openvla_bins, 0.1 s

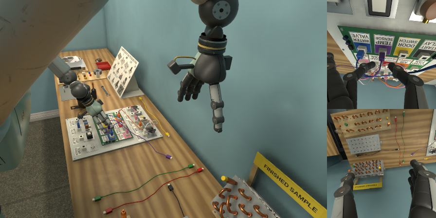R 96 -1 552, -5 85 53, -38 -50 78, 126, tips 0 -75 145, 23 74 147, 0 74 147, -23 74 147. L -325 69 1224, 40 69 60, -42 -44 79, 29, tips 0 25 145, 23 -102 129, 0 -22 146, -23 -102 130. Base. Camera 807, 5 -85 -53

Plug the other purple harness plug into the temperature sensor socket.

128 128 128 128 128 128 255 128 128 128 128 128 128 128 128 128 128 128 128 129 120 119 125 117 127 61 128 128 128 128 128 128 128 128 128 128 128 128 128 128 128
